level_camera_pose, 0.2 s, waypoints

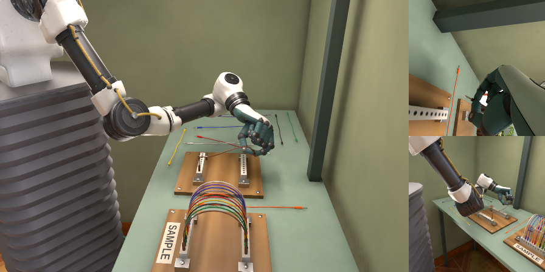R 126 433 770, -19 71 -68, 89 -16 -42, 0, tips 18 38 107, 19 52 108, 7 45 63, -10 43 56, -22 42 51. Base. Camera 513, 0 44 90, 100 1 0
R532608442481571432589484458000t500500500i500500500m500500500r500500500l500500500 B500500500

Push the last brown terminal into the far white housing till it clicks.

R530609442482561423594486468000t502511494i503488491m500500501r500500501l501499501
